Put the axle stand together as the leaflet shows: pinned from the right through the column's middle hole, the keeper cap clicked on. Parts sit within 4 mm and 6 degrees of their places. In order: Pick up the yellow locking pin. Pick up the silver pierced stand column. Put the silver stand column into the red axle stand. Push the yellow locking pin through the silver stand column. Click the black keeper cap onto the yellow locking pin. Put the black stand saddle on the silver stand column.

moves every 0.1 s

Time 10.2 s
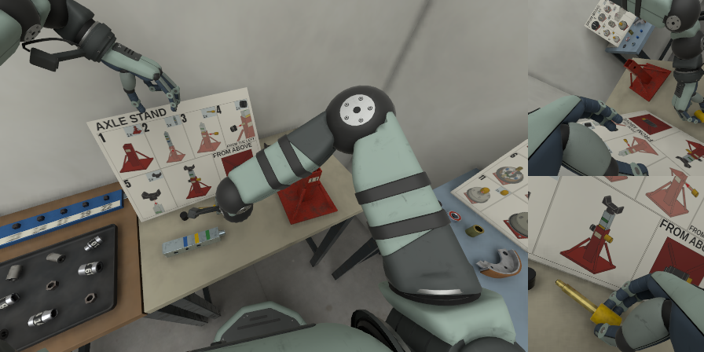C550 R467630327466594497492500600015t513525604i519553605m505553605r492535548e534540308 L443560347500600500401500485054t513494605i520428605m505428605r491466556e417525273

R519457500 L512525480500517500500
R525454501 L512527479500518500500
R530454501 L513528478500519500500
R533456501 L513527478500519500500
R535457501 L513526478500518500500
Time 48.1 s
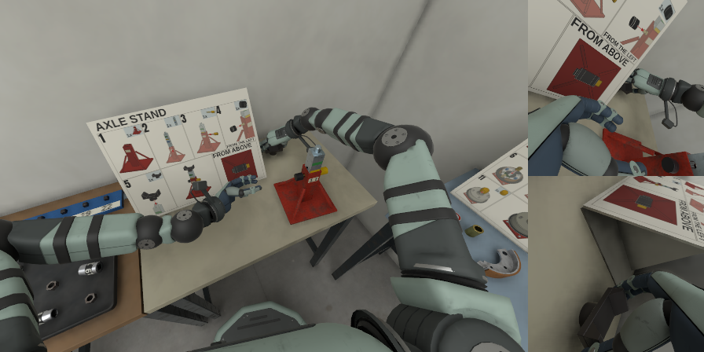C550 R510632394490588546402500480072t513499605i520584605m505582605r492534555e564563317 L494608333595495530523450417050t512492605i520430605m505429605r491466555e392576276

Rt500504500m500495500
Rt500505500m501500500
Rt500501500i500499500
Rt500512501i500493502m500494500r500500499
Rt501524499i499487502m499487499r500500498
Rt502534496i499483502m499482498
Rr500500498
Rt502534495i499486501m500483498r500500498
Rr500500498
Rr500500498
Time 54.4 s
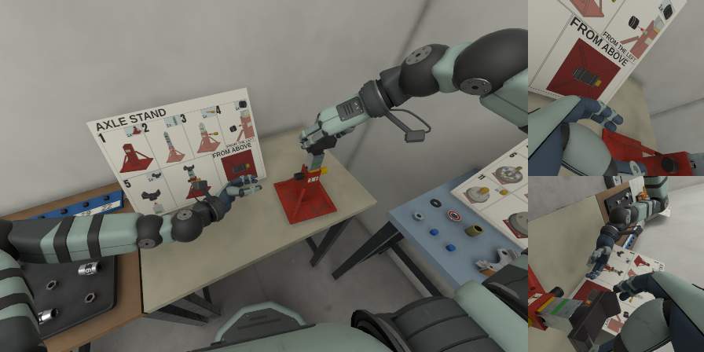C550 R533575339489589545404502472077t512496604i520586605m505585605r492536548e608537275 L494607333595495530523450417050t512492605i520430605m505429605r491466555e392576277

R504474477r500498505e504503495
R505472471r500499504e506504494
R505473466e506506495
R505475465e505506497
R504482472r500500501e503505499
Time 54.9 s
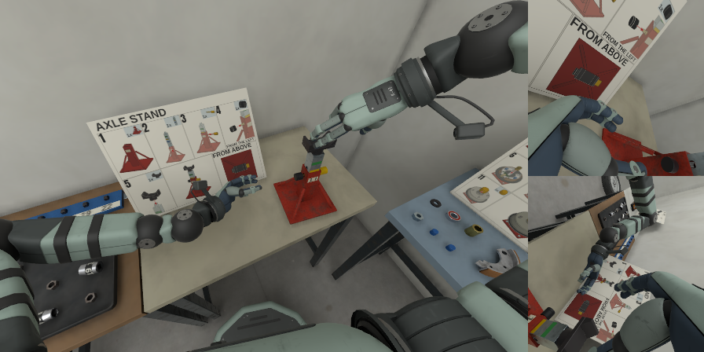C550 R536560323489588545404502473081t513489603i520589604m505590605r492534555e611540272 L493607333595495530523450417050t512492605i520430605m505429605r491466555e392576277

R503488481e500502501
R501494491
hold
R499499498
hold
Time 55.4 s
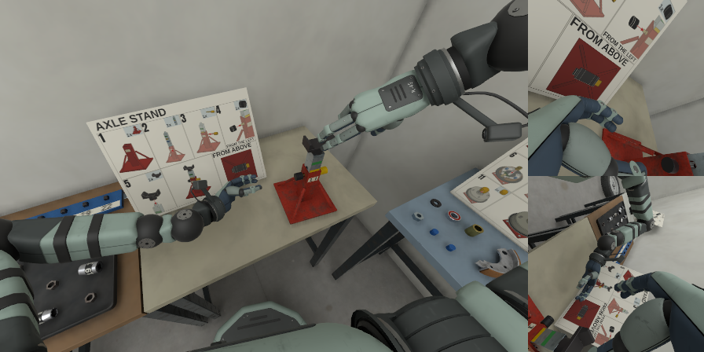C550 R537556318489589545404502473081t513489603i520589604m505590605r492534555e612541272 L493607333595495530523450417050t512492605i520430605m505429605r491466555e392576277

hold
hold
hold
hold
hold
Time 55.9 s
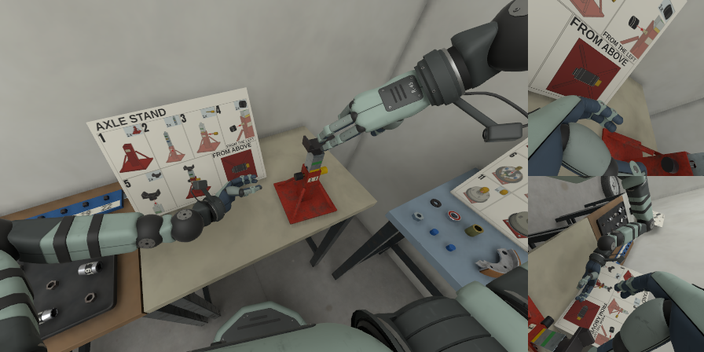C550 R537556318489589545404502473081t513489603i520589604m505590605r492534555e612541272 L494607333595495530523450417050t512492605i520430605m505429605r491466555e392576277

done
